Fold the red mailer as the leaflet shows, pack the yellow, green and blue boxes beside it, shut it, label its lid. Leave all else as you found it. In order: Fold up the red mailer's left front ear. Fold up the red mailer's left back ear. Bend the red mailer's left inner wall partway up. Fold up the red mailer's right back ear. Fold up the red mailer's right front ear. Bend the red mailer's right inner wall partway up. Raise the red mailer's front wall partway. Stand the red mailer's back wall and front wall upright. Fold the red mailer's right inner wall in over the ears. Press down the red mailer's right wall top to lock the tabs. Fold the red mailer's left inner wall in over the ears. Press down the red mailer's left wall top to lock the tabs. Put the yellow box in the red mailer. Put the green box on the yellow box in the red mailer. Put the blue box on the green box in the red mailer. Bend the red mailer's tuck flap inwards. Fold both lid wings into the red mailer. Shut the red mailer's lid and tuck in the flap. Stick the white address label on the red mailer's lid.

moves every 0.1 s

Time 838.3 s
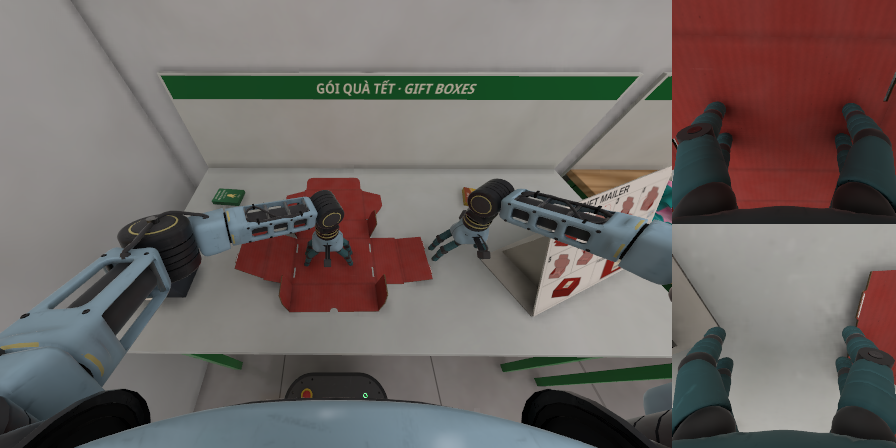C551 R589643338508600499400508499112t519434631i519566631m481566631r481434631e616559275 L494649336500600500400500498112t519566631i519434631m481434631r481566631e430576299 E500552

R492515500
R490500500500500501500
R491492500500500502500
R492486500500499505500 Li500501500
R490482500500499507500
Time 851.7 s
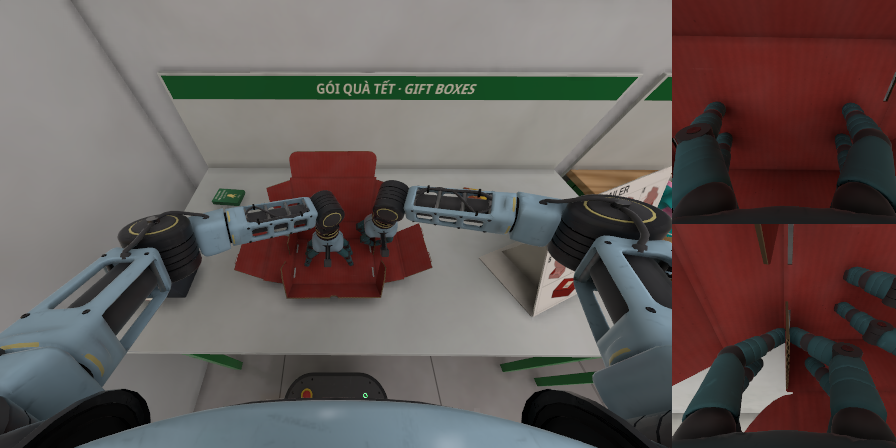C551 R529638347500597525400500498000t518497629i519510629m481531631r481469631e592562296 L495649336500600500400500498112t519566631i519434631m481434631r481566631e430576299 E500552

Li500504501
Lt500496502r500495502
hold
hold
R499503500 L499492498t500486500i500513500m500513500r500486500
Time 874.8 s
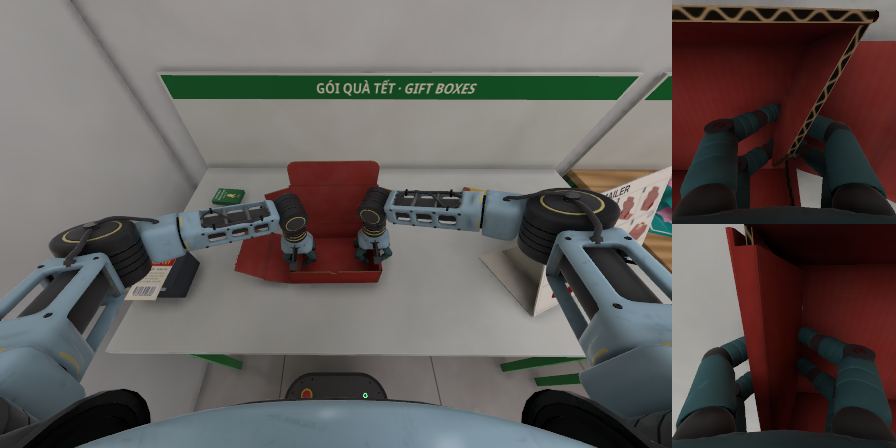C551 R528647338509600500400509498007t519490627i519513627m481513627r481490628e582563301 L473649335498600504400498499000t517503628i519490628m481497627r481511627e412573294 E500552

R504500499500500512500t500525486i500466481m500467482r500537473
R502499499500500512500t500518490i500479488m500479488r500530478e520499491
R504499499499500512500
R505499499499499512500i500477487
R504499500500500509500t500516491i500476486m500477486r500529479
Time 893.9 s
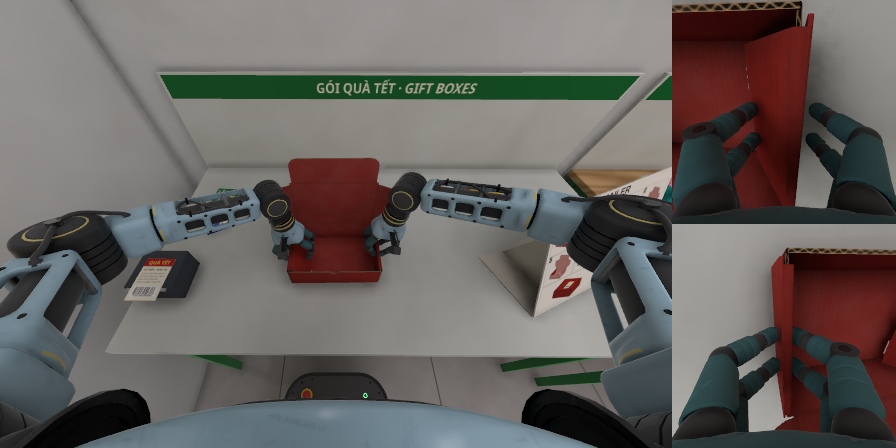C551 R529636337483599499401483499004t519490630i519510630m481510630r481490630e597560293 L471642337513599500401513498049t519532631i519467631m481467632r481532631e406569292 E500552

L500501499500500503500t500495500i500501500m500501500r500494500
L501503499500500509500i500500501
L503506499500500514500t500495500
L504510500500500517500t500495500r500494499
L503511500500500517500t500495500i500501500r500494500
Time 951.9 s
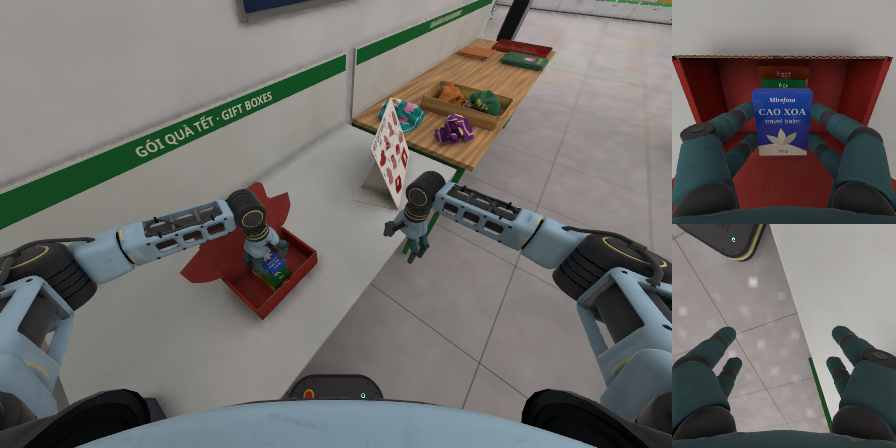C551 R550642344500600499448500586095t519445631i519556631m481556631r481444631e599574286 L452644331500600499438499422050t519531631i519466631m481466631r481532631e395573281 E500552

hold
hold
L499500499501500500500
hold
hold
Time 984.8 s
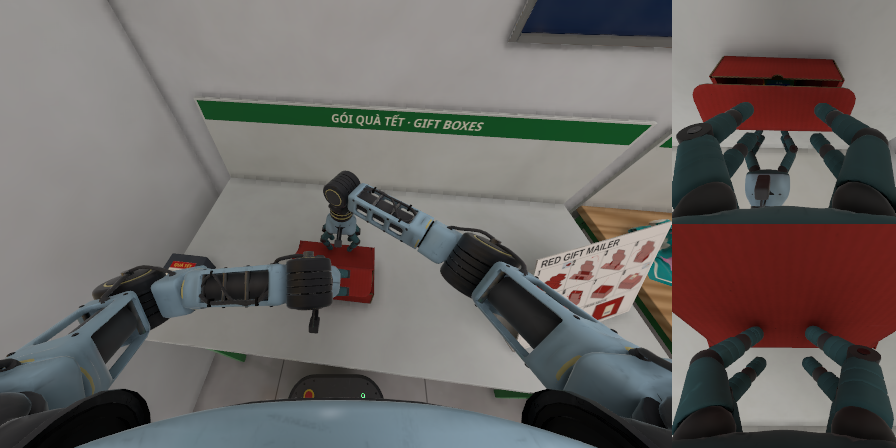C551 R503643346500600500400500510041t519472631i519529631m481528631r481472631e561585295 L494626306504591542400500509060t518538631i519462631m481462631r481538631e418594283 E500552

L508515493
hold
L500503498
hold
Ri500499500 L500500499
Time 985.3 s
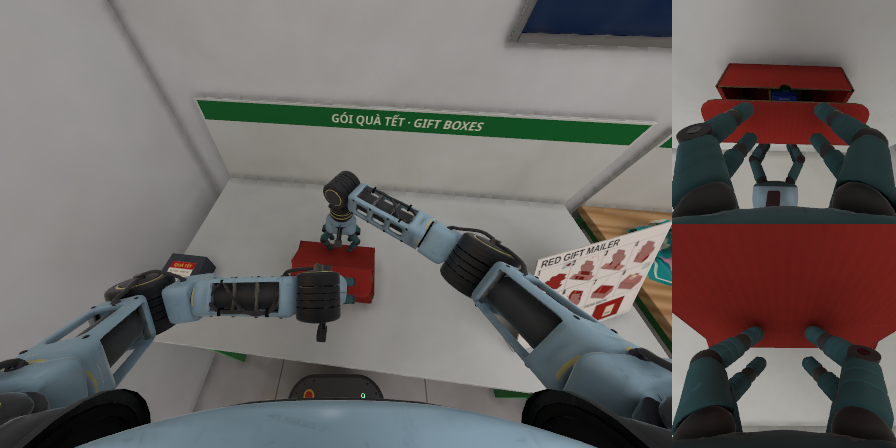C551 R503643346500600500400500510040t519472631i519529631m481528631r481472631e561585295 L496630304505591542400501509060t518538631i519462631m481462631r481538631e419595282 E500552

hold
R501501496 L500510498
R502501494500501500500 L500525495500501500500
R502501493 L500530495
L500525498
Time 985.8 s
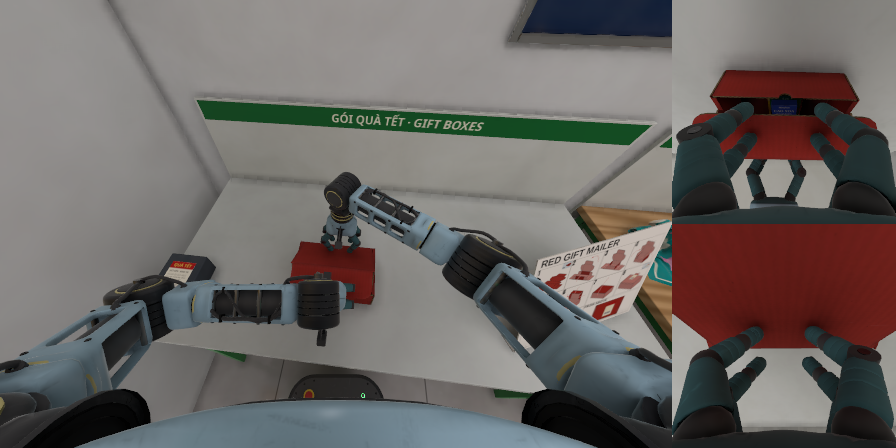C551 R504643345500600500401500511040t519472631i519528631m481528631r481472631e562586295 L496637303505591542400501510060t518538631i519462631m481462631r481538631e418597280 E500552

Ri500498500 L500518502500501500500
L500514504
R500501498 L501512506
R500501498i500500501 L501511507
R500501498i500501500 L501511509
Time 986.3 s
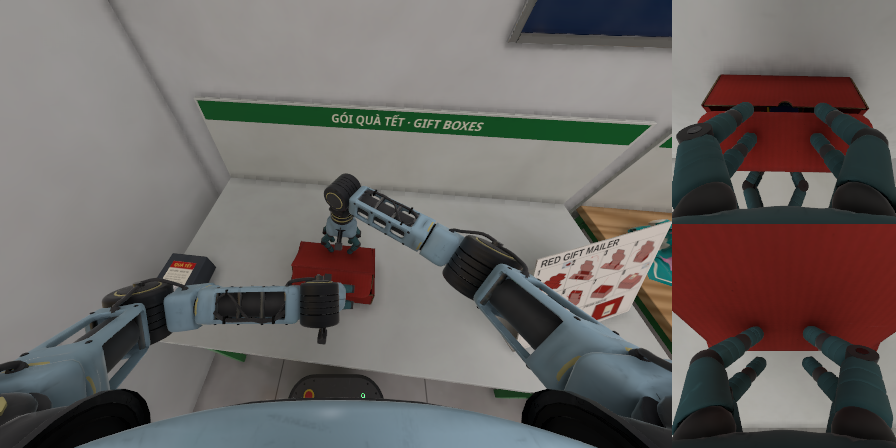C551 R504644344500600500401500511038t519472631i519527631m481528631r481472631e562586295 L496643306505591542401501511060t518538631i519462631m481462631r481538631e417597279 E500552

R500501498 L501510510
L502509511r500501500
Ri500502500 L502508511
R500502497 L501508508
R500505495 L501509503e501499502
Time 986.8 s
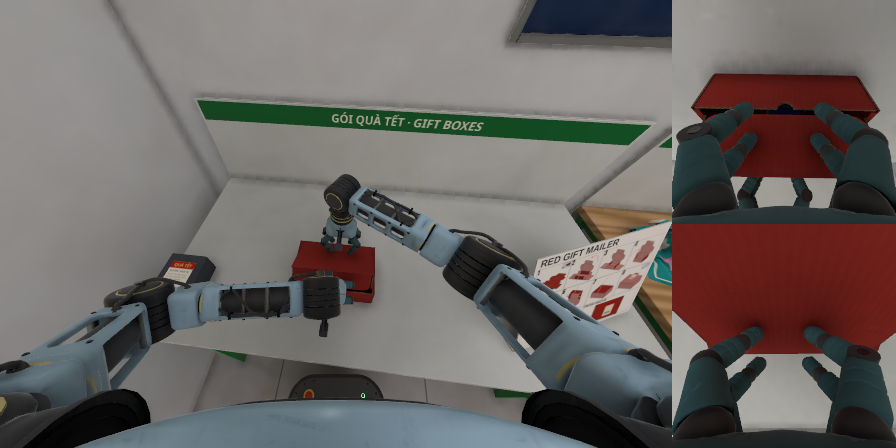C551 R504644344500600500401500511039t518472631i519528631m481528631r481472631e562586295 L497647310506591542401501511060t518538631i519462631m481462631r481538631e418597279 E500552

R500507494 L500513499
R500509493 L500515497
R500509493 L500516496
R500508494 L500514495r500501501
R500506495 L499506492
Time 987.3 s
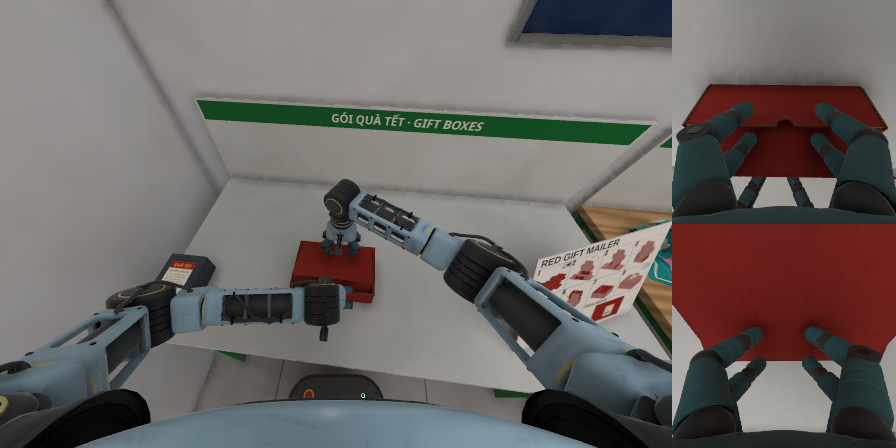C551 R504647342500600500401500511040t518472631i519528631m481528631r481472631e563587294 L497653308505591542401501511060t518538631i519462631m481462631r481538631e418598278 E500552

R500505496 L499497488
R500505496t501499501i500501501 L499486485
R500505496 L499478485
R500506496 L499474488r500499499
R500507496 L499474492
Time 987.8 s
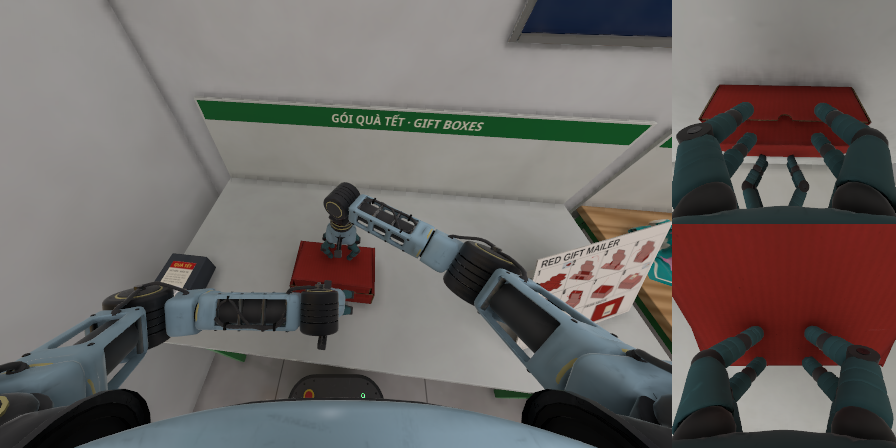C551 R503648342500600499401500511040t519472631i519528631m481528631r481472631e563588293 L496647304506591542401501511060t518538631i519462631m481462631r481539632e417598278 E500552

R500509496t500499500 L500481495
R500509496 L500489497
R500509496
R500509497
R500508497
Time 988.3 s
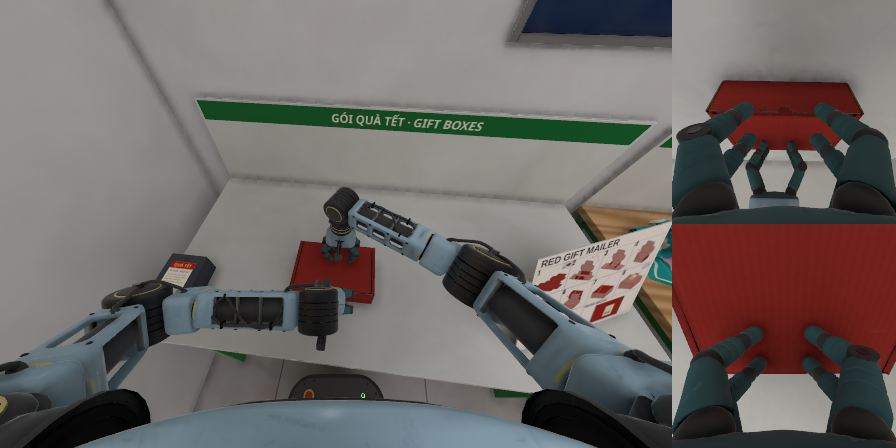C551 R503652341500600499401500511040t519472631i519528631m481528631r481472631e562589293 L496642302505591542401501511060t518538631i519462631m481462631r481538631e417598278 E500552

R500507498
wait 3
Rt500500499i500500499
hold
hold
L500500500
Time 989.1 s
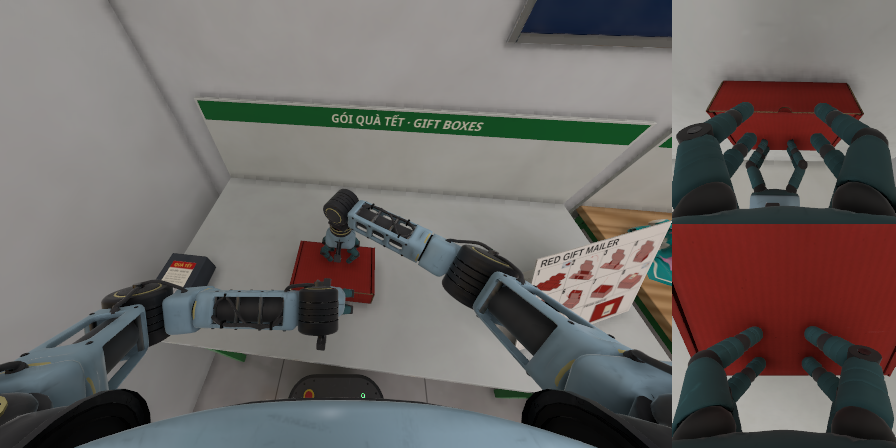C551 R503652341500600500401500511040t519472630i519528631m481528631r481472631e562590293 L496642303505591542401501511060t518538631i519462631m481462631r481538631e417598279 E500552

Rt500500501
Ri500500501m500501501
Rr500500501
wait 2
R501487498t500492500i500509500m500510501r500491501 L489490504502503503500t500492500i500508500m500508500r500492500
R505470498t500477499i500524499m500525500r500476500 L475482509504506506500t500488500i500512500m500512500r500488500
R522457497500500499500t500468499i500533499m500537498r500465499e526487506 L452483517508513512500t500488500i500512500m500512500r500488500
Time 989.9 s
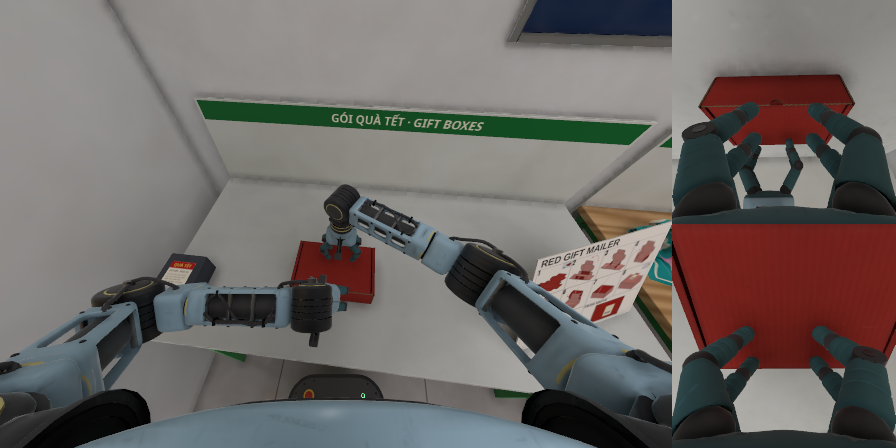C551 R504647340500600500401500511068t519457632i519541632m481542632r481459632e563589293 L491639304504590544401497515044t518529631i519470631m481469631r481530631e414596279 E500552

R542457493500500497500t500473500i500531500m500532499r500469499 L432491523511519517500t500497500i500505500m500505500r500495500
R562468490500500495500t500484500m500519499r500481499 L418497527513523521500t500487496i500521494m500521494r500479494
R572481488500500494500t500492499i500509499 L413499528514525523500t500496499i500506499m500506498r500494499
R569490489500500494500t500497500m500501500 L411500523514525523500t500485496i500521493m500522492r500479493
R558495491500500495500 L411501515514525524500t500503502i500494502m500494502r500506502
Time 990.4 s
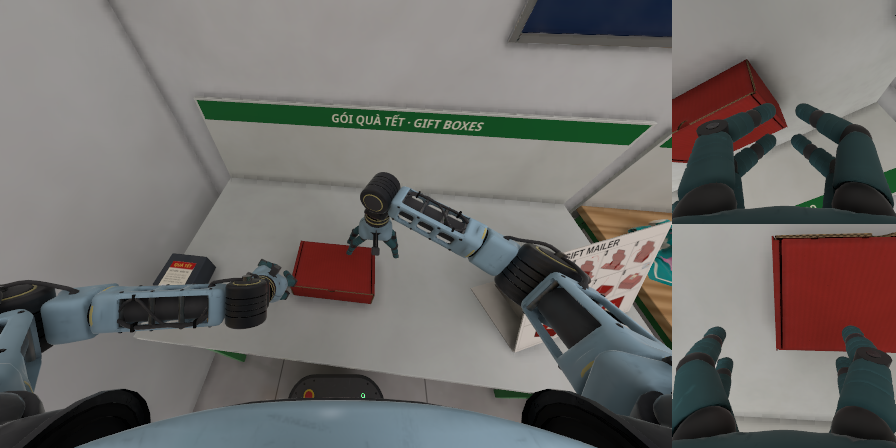C551 R529637337506600501401506511112t519434631i519566631m481567631r481434631e584585290 L457638316497580560417464543013t519516628i519487627m481487627r481513627e389578269 E500552

R538496494500500496500 L410501503514525524500i500493503m500493503r500507503
L410501491515525524500r500511504
L409501480515525523500
L409501472515525523500
L410501466514525524500e494445434
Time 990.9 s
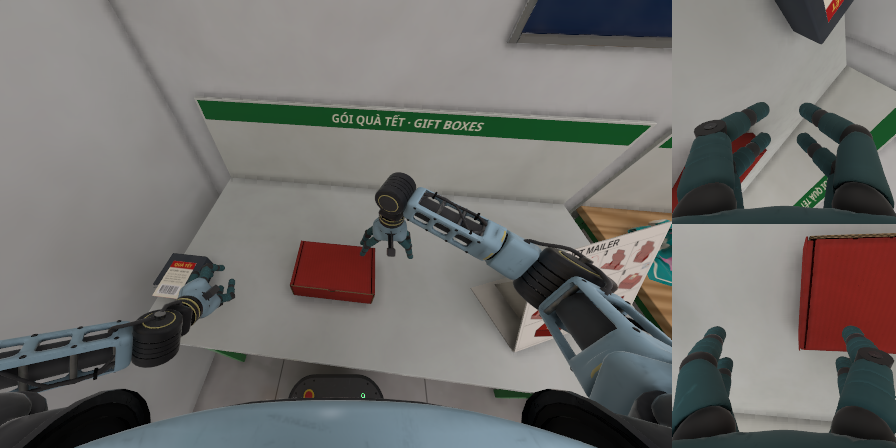C551 R536636337509600501401509511112t519434631i519566631m481566631r481434631e591584288 L420638312497563577453431555029t518523631i519478631m481477631r481522631e374555240 E500552

R501500499 L410501463514525524500
L411501462514525524500
L413505463512525523500
L426516471510522520500
L442527482508518515500
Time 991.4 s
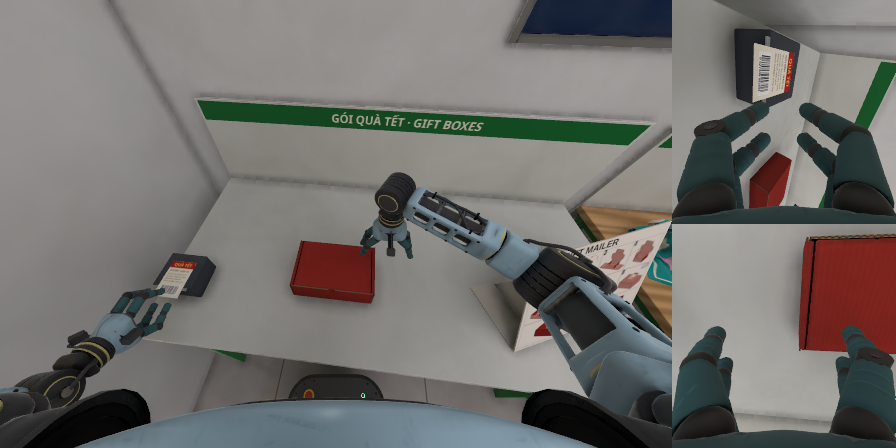C551 R536636337509600501401509511112t519434631i519566631m481566631r481434631e590584288 L386640299506550586493414550029t518523631i519477631m481477631r481523631e374541225 E500552

L466533493505511509500
L485532501
L498522503
hold
hold
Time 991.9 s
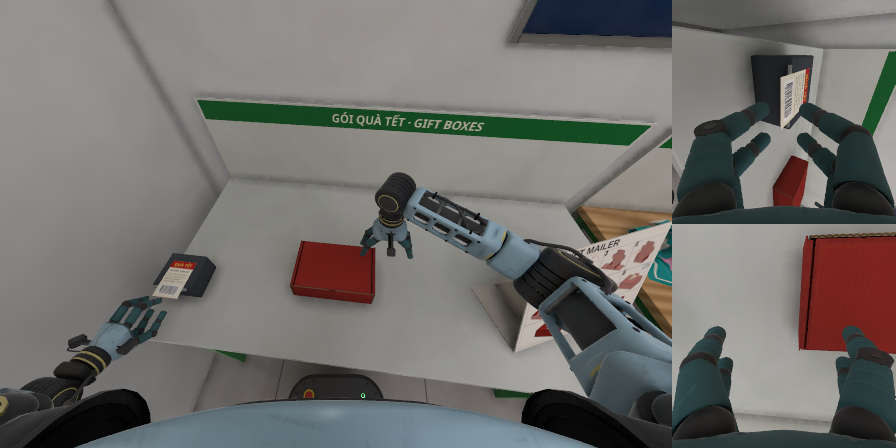C551 R536636336509600501401509511112t519434631i519566631m481566631r481434631e591584287 L378651298511547588505412547029t518523631i519477631m481477631r481523631e373551232 E500552

hold
L501499500500500500500
hold
hold
hold
hold
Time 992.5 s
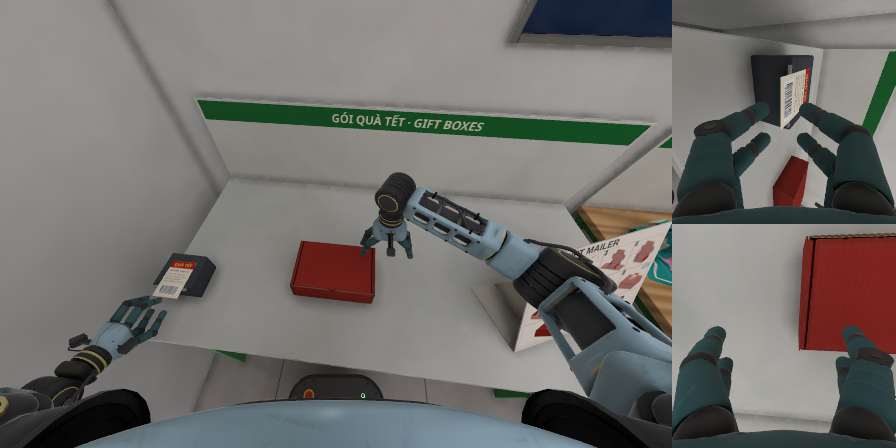C551 R536636337509600501401509511112t519434631i519566631m481566631r481434631e591584288 L378651298511547588505412547029t518523631i519477631m481477631r481523631e373551233 E500552

hold
R502500499 L501499498
hold
R502500499
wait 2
L502503506t500498500i500505499m500504499r500496499
L502506513t500489496i500517494m500517494r500483494
R501500499 L502509519500499501500t500496499i500506498m500506498r500494498
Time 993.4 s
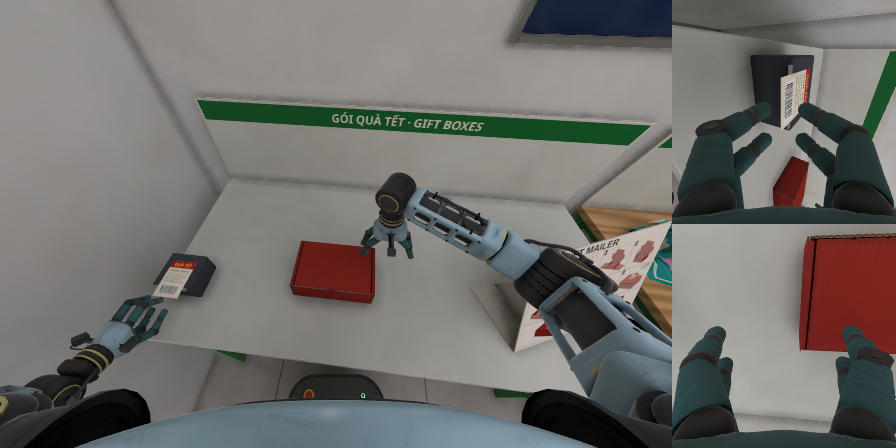C551 R536636337509600501401509511112t519434631i519566631m481566631r481434631e591584288 L378652300511547588505412546021t518520630i519482630m481482630r481518630e373552234 E500552

L501510520t500488496i500518493m500518493r500482493
L501510519t500500501i500501501m500501501r500499501
L501508516t500504502i500492503m500493503r500507503
L502505511t500507503
hold
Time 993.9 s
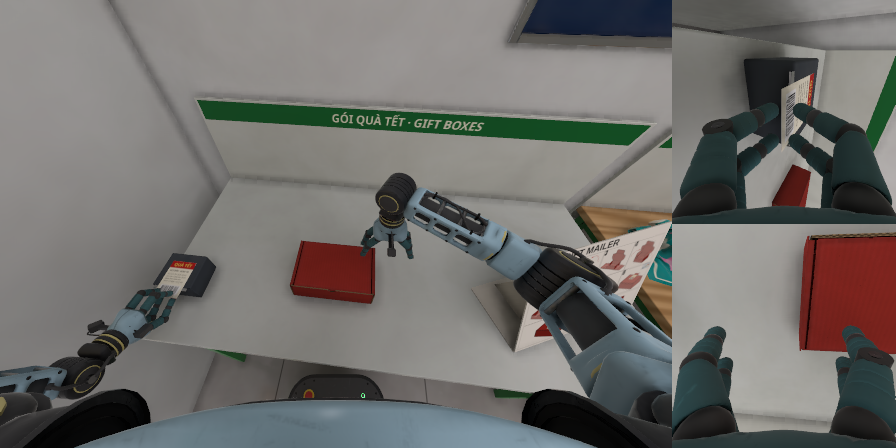C551 R536636336509600501401509511112t519434631i519566631m481566631r481434631e591584287 L378656307510547588505412547017t518518630i519485630m481485630r481515630e374557238 E500552

L501500501
Lm500498501
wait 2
Lt500495500i500504500m500505500r500496500
hold
Lt500495500i500504500m500505500
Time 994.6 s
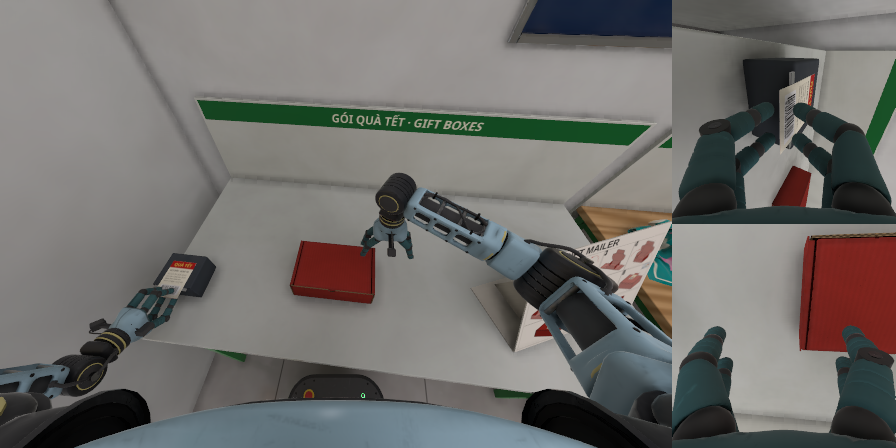C551 R536636337509600501401509511112t519434631i519566631m481566631r481434631e591584287 L378656308510547588505412547018t518517631i519482631m481483631r481517631e374557238 E500552

Lt500495500i500504500m500505500r500496500
Lt500495500i500504500m500505500r500496500
Lt500495500i500504500m500505500r500496500
Lt500495500i500504500m500505500r500496500
Lt500495500i500504500m500505500r500496500
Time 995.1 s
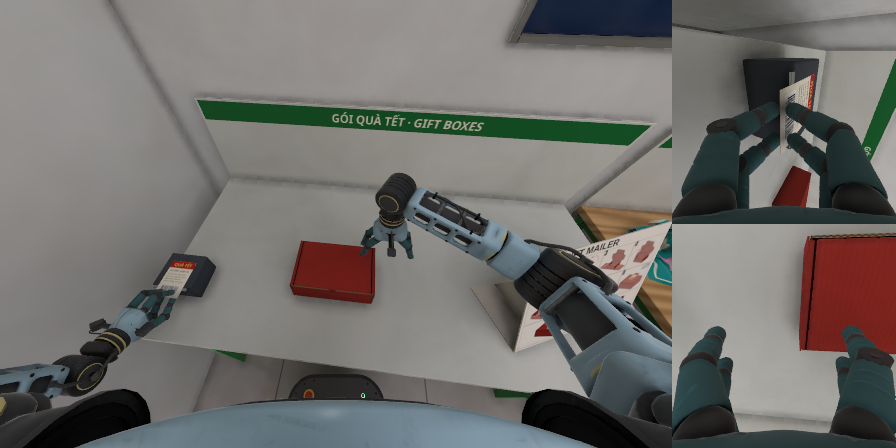C551 R536636337509600501401509511112t519434631i519566631m481566631r481434631e591584287 L378656308510547588505412547005t518509631i519488631m481490631r481511631e374557238 E500552

Lt500496500i500504500m500505500r500496500
Lt500501500i500504500r500496500
Lt500498499i500501500m500503499r500499500
Lt500494497i500505497m500507496r500495497
Lt500491496i500509495m500511494r500490495
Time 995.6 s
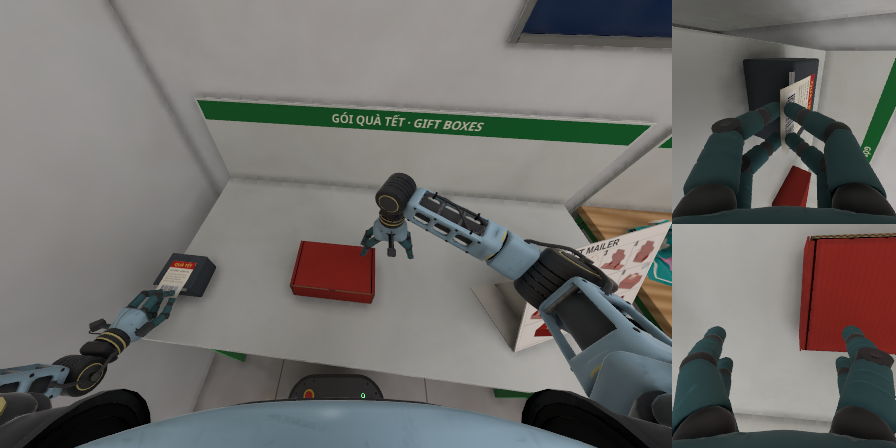C551 R536636337509600501401509511112t519434631i519566631m481566631r481434631e591584288 L378656308510547588505412547000t518507631i519491631m481493632r481509631e374557238 E500552

Lt500490495i500512494m500514493r500488494
Lt500491496i500511495m500513494
hold
hold
L501498498
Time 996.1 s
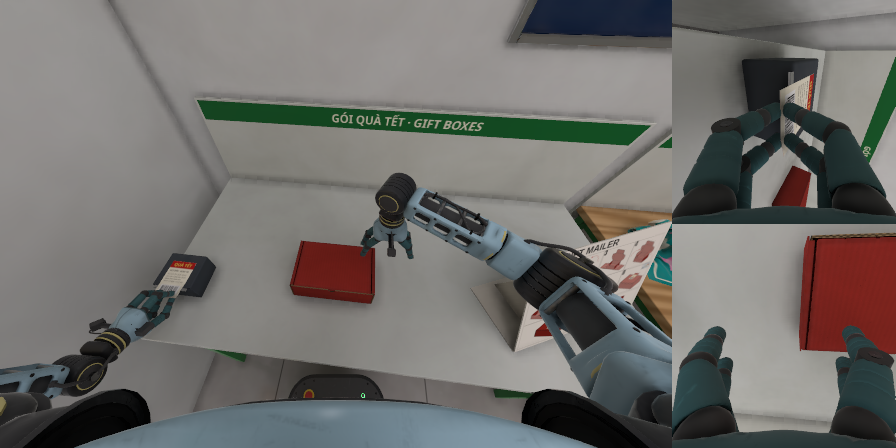C551 R536636337509600501401509511112t519434631i519566631m481566631r481434631e591584287 L378656308510547588505412546000t518506631i519492630m481494631r481507630e373557238 E500552

L501496496
L500492495
L500489492
L500483489
L500476487
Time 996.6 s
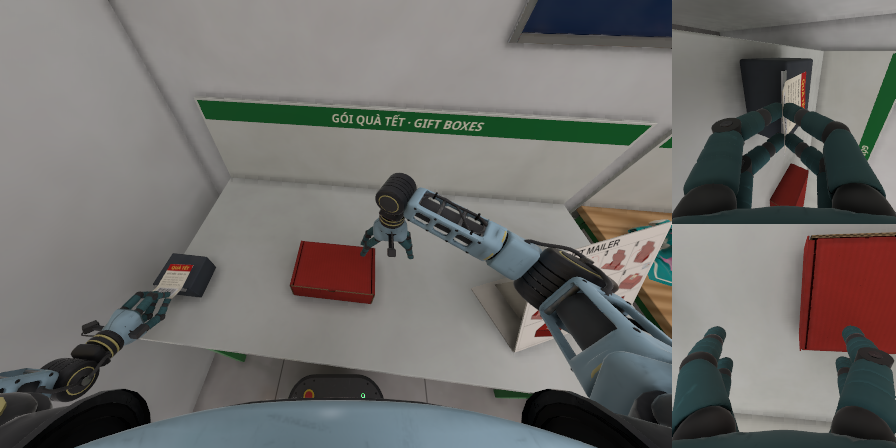C551 R536636336509600501401509511112t519434631i519566631m481566631r481434631e591584287 L378652305509547588505412547000t518505630i519493630m481496630r481507630e373554236 E500552

L500468489
L500461491
L501453495e506466466
L505450498
L522455504
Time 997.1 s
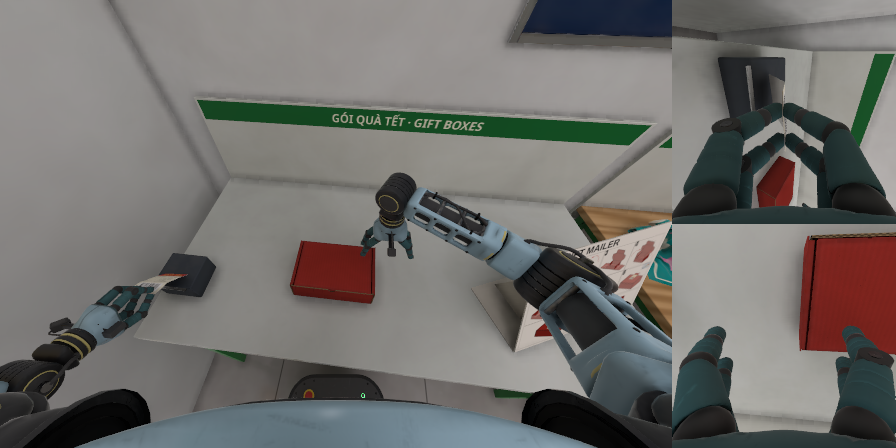C551 R536636337509600501401509511112t519434631i519566631m481566631r481434631e591584287 L378635303509548587505412547000t518505630i519493630m481495630r481507630e375541224 E500552

L541465508
L558479513
L567491516
L572499517
L574502516499500500500
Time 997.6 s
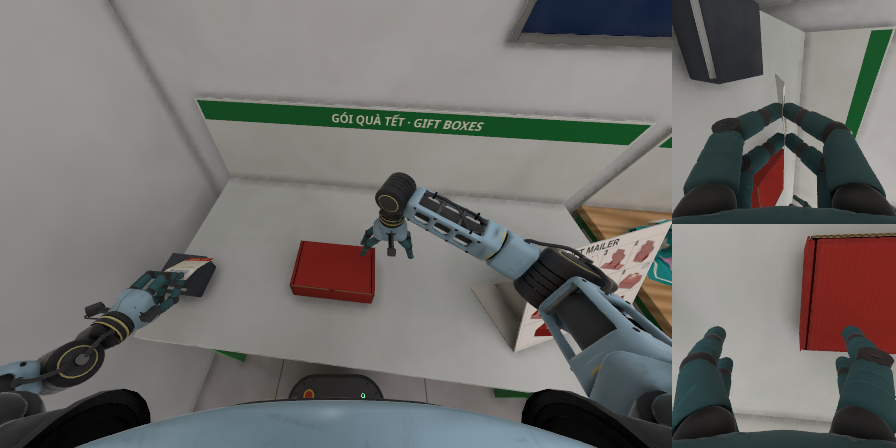C551 R536636337509600501401509511112t519434631i519566631m481566631r481434631e591584288 L402628310509547588505412546000t518505630i519493630m481495630r481507630e375540221 E500552

L574503515
L574504514
L573504513499501500500
L573504512
L574503511499501500500
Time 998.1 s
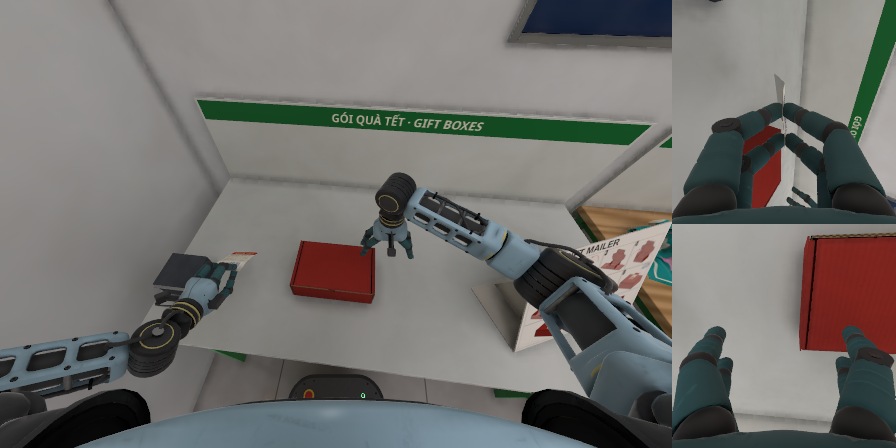C551 R536636337509600501401509511112t519434631i519566631m481566631r481434631e591584287 L433630316509548587505412547000t518505630i519493630m481495630r481507630e373555239 E500552

L574502509e519551560
L574502507
L574502506499500501500
L574502505
L574502504499501500500
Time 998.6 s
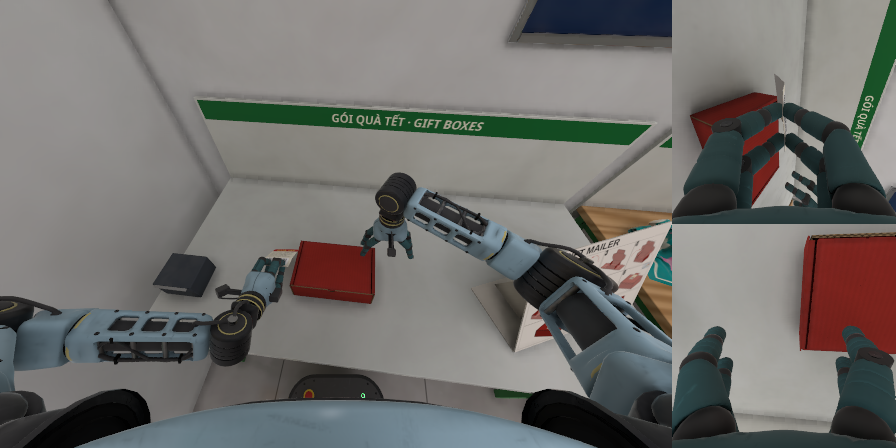C551 R536636336509600501401509511112t519434631i519566631m481566631r481434631e591584287 L463631320509549587506413549000t518505630i519493630m481495630r481507630e385577263 E500552

L574502503e558542545
L574502504e563537540
L573502505
L571502506499500500500
L562501506
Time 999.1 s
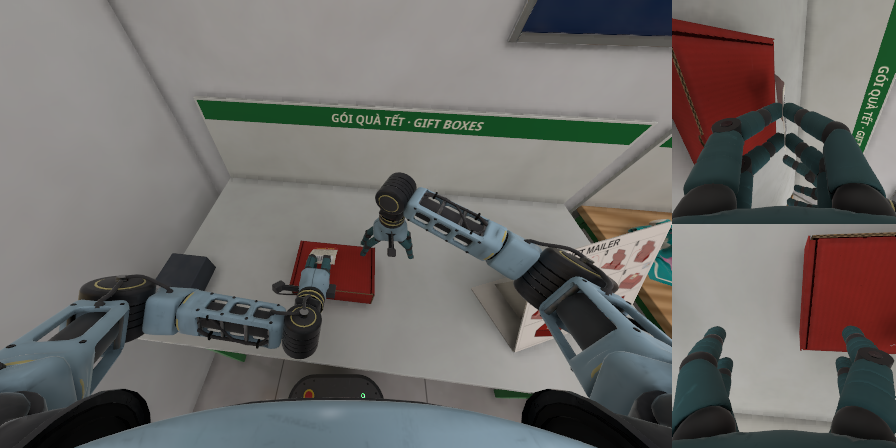C551 R536636336509600501401509511112t519434631i519566631m481566631r481434631e590584287 L493633322509550586506413549000t518505630i519493630m481495630r481507630e410593279 E500552

L550500505
L531500503
hold
hold
hold
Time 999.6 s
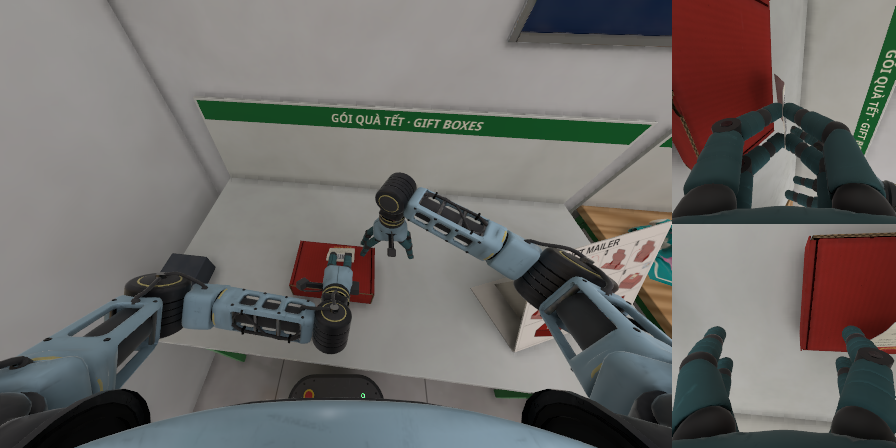C551 R536636336509600501401509511112t519434631i519566631m481566631r481434631e590584287 L503633324509550586506413550000t518505630i519493630m481495630r481507630e423596283 E500552

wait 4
L499500499
hold
hold
L499506499
L499511498i500509496m500510495r500488494
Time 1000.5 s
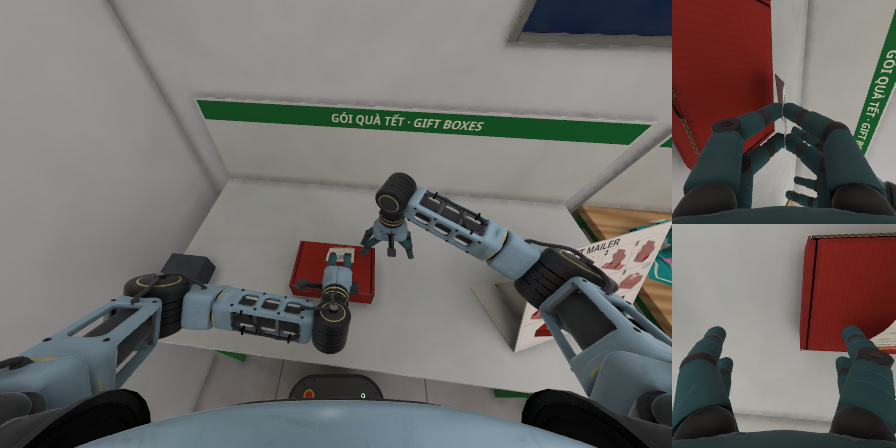C551 R536636336509600501401509511112t519434631i519566631m481566631r481434631e590584287 L503634324509550586506413550000t518505630i519493630m481495630r481507630e422596282 E500552

L500515498
L500514498499500500500
L500514495496500500500
R495500499 L499514493492500501500
R470504500 L499514492489500501500
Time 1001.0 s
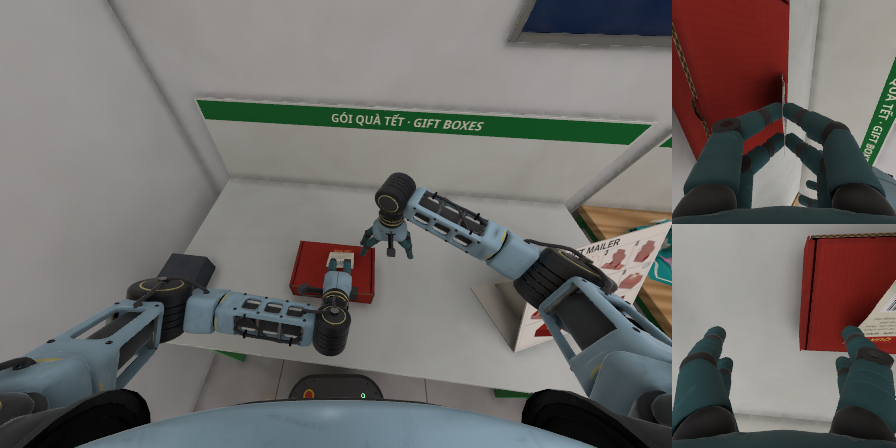C551 R535636336509600501401509511112t519434631i519566631m481566631r481434631e590584287 L503640322509554583506416554000t518505630i519493630m481495630r481507630e423598281 E500552

R447510501 L499514492487500501500
R449517501 L498515494485500502500
R468522501 L498515497483500502500
R488525499 L499512499484500502500
R498524499 L501509499486500501500
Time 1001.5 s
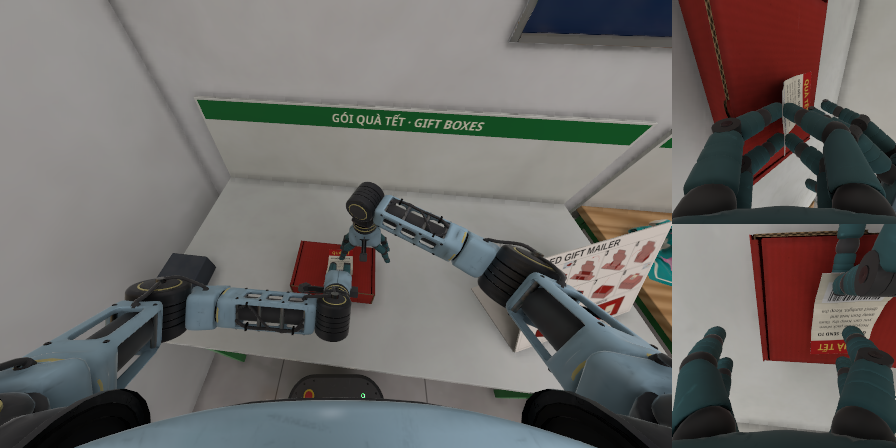C551 R521644337509600500401509511112t519434631i519566631m481566631r481434631e578588291 L503647321507571570508430571000t518505630i519493630m481495630r481507630e424598281 E500552

R501521498 L501506499489500501500
R501518499 L500504500492500501500
R500514499
R499512499
R500511499 L500500499499500500500
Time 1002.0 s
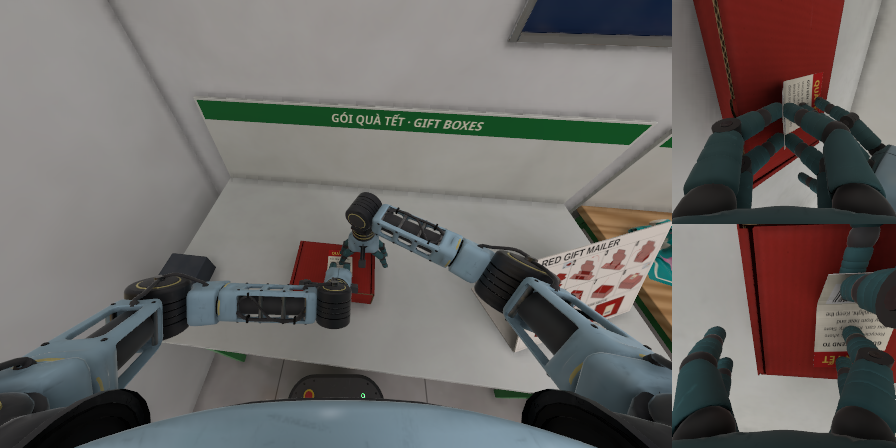C551 R521651337509600501401509510112t519434631i519566631m481567631r481434631e576590289 L503649321507577563509437577000t518505630i519493630m481495631r481507630e423597282 E500552

R500510498
R501510499
R500510499
Ri500499501 L500498499
Ri500498501m500498501
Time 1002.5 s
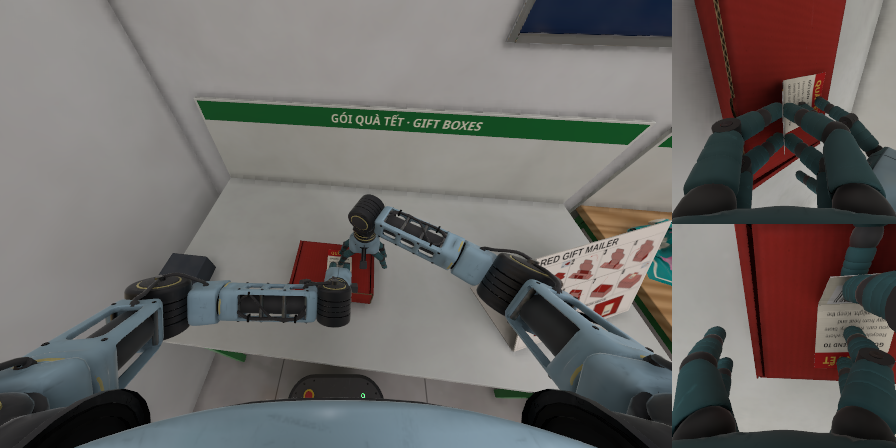C551 R521652338505600502401505510112t519434631i519567630m481567631r481434631e577591289 L502649322506578563509437577000t519505630i519493630m481494631r481507630e423598282 E500552

hold
Rm500497501
hold
Ri500498501
Rm500497501 Lt500496498i500504498m500506497r500495497
Lt500501500i500499500m500500501r500499500
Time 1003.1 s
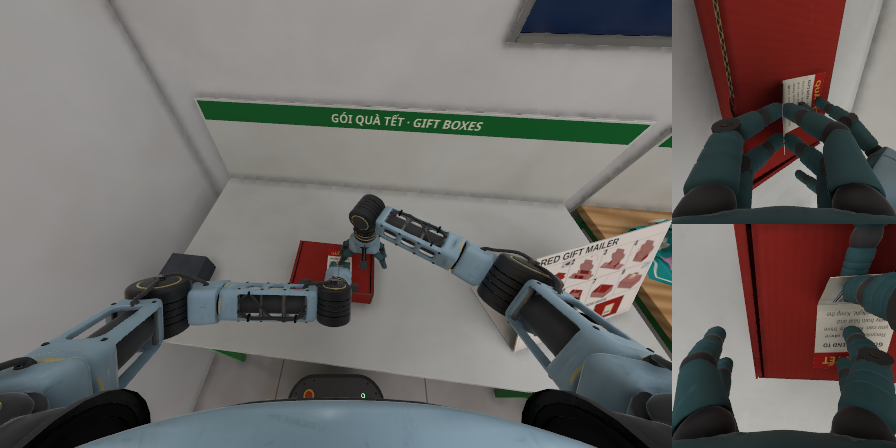C551 R521652338505600502401504510112t519434631i519567631m481567630r481434631e577591289 L503649322506578562509437577000t519505630i519493630m481494631r481507630e423597283 E500552

Ri500497502 Lt500502500i500498500m500498500r500502500
Rm500497502 Lt500504500i500496500m500496500r500505500
Lt500510500i500492500m500491499r500509500
Ri500497501m500496502 Li500491501m500490499r500507501
Li500491500m500491498
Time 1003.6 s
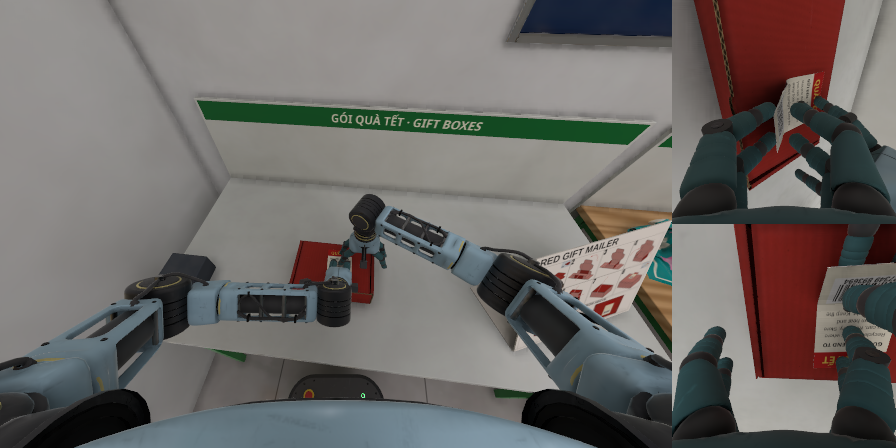C551 R520652338504600502401504510112t519434631i519567631m481567631r481434631e577591289 L503649322506578563508437577016t519515631i519483631m481484632r481514630e423597283 E500552

Li500493500r500502501
Ri500497501 Li500497500
Li500501500
Li500505500m500500499r500501500
Lm500501499
